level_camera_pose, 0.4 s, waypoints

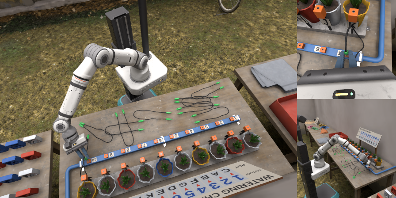R -382 881 181, 33 77 -55, -86 0 -51, 11. Base. Camera 969, -4 85 52, 100 5 0
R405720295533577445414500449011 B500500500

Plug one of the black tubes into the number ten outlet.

R404722295533577445414501449000
